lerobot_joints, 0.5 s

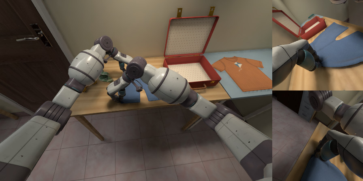R joints 65 27 -52 111 66 -78 -29, 571 61 25, 0 -1 -100, -1 100 -1, 0, tips 19 50 153, 31 64 155, 4 61 154. L joints 73 16 -38 75 71 -83 -55, 787 -10 25, -1 -5 -100, -2 100 -5, 0, tips 21 -46 154, 30 -64 155, 5 -61 154. Torso joints 435. Base. Head -6 54. Camera 209 -8 599, 59 -6 -81, -10 -99 0
{"right_j1.pos": 65.1, "right_j2.pos": 27.2, "right_j3.pos": -51.7, "right_j4.pos": 110.6, "right_j5.pos": 66.3, "right_j6.pos": -78.0, "right_j7.pos": -29.1, "right_grip.pos": 0, "right_thumb_x.pos": 18.7, "right_thumb_y.pos": 49.7, "right_thumb_z.pos": 153.1, "right_index_x.pos": 30.8, "right_index_y.pos": 63.6, "right_index_z.pos": 155.2, "right_middle_x.pos": 4.0, "right_middle_y.pos": 61.3, "right_middle_z.pos": 154.1, "left_j1.pos": 73.5, "left_j2.pos": 16.0, "left_j3.pos": -38.0, "left_j4.pos": 75.0, "left_j5.pos": 71.4, "left_j6.pos": -83.2, "left_j7.pos": -55.1, "left_grip.pos": 0, "left_thumb_x.pos": 21.4, "left_thumb_y.pos": -45.8, "left_thumb_z.pos": 154.2, "left_index_x.pos": 29.7, "left_index_y.pos": -63.8, "left_index_z.pos": 155.3, "left_middle_x.pos": 5.1, "left_middle_y.pos": -61.0, "left_middle_z.pos": 153.8, "t1.pos": 434.8, "forward.pos": 0.0, "left.pos": 0.0, "turn_left.pos": 0.0, "pan.pos": -6.0, "tilt.pos": 54.0}

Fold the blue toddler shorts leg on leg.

{"right_j1.pos": 67.1, "right_j2.pos": 28.2, "right_j3.pos": -49.9, "right_j4.pos": 113.1, "right_j5.pos": 68.9, "right_j6.pos": -80.6, "right_j7.pos": -27.2, "right_grip.pos": 0, "right_thumb_x.pos": 25.9, "right_thumb_y.pos": 84.6, "right_thumb_z.pos": 137.2, "right_index_x.pos": 28.0, "right_index_y.pos": 37.3, "right_index_z.pos": 143.1, "right_middle_x.pos": 6.7, "right_middle_y.pos": 49.9, "right_middle_z.pos": 148.0, "left_j1.pos": 74.6, "left_j2.pos": 15.7, "left_j3.pos": -37.8, "left_j4.pos": 76.3, "left_j5.pos": 71.4, "left_j6.pos": -84.5, "left_j7.pos": -53.2, "left_grip.pos": 0, "left_thumb_x.pos": 25.6, "left_thumb_y.pos": -85.1, "left_thumb_z.pos": 136.4, "left_index_x.pos": 28.3, "left_index_y.pos": -37.0, "left_index_z.pos": 142.4, "left_middle_x.pos": 6.7, "left_middle_y.pos": -50.5, "left_middle_z.pos": 148.0, "t1.pos": 435.0, "forward.pos": 0.1, "left.pos": 0.1, "turn_left.pos": 0.0, "pan.pos": -6.0, "tilt.pos": 54.0}
